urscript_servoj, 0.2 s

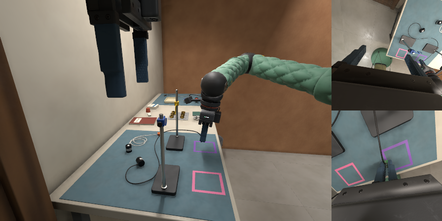R joints 116 67 -114 133 -90 82 -102, 588 -304 59, 13 -3 -99, -23 -97 0, 9. L joints 100 27 -68 95 102 -115 72, 738 43 328, 0 0 -100, 0 -100 0, 110. Torso joints 477. Base. Camera 662 279 357, 11 -95 -31, -99 -11 -3
servoj([2.0298, 1.1619, -1.9812, 2.3163, -1.5695, 1.4268, -1.7818]) # right
rq_move(235) # right
servoj([1.7390, 0.4788, -1.1813, 1.6653, 1.7747, -2.0131, 1.2611]) # left
rq_move(0) # left
set_torso([0.477])
set_base([0.000, 0.000, 0.0000])

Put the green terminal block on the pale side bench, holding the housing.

servoj([2.0026, 1.2011, -1.9970, 2.3213, -1.5887, 1.4275, -1.7779]) # right
rq_move(255) # right
servoj([1.7383, 0.4796, -1.1815, 1.6645, 1.7743, -2.0129, 1.2595]) # left
